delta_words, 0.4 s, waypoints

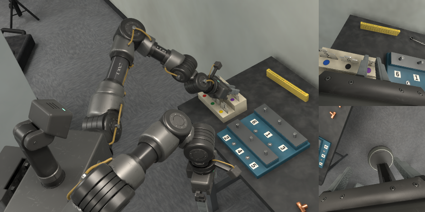R -51 1008 683, 0 100 0, -27 0 -96, 110. L 79 1236 1314, 68 63 38, 49 0 -87, 19. Camera 1349, -13 69 71, 98 18 0

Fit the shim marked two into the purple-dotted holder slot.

R right 0 L down 7 close 19
